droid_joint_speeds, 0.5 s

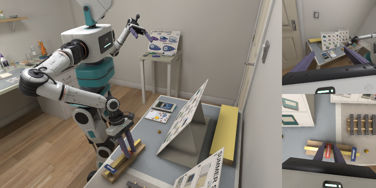R joints 87 87 -120 115 -124 52 67, 387 -459 55, 28 -13 -95, -41 -91 0, 33. L joints -21 46 68 129 -56 89 -8, 314 314 416, 55 -76 -36, -66 -65 37, 128. Torso joints 390. Base. Camera 605 -1027 704, -22 85 -49, 97 22 -6

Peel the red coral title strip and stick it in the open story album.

[0.00, 0.00, 0.00, 0.00, 0.00, 0.01, 0.00, 0.87, 0.00, 0.00, 0.00, 0.00, 0.00, 0.00, 0.00, 0.00, 0.000, 0.000, 0.000, 0.000]
